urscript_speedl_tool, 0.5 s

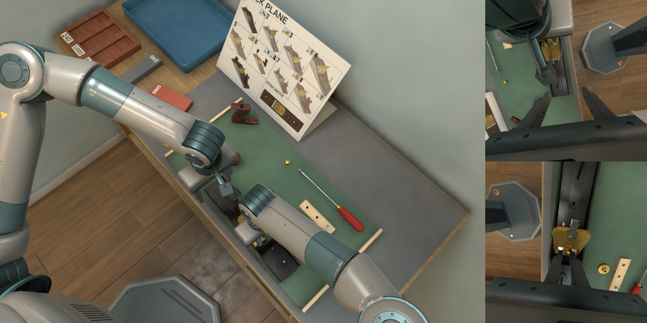R 53 966 184, 8 99 -8, 77 0 64, 19. L -79 845 291, 0 100 0, -77 0 -64, 80. Base. Camera 1012, 0 92 40, 100 0 0

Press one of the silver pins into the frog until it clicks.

speedl(in_tool([0.005, 0.000, -0.001, 0.00, 0.00, 0.00]), a=5) # right
rq_move(217) # right
speedl(in_tool([0.000, 0.000, 0.000, 0.00, 0.00, 0.00]), a=5) # left
rq_move(96) # left
set_base([0.000, 0.000, 0.000])
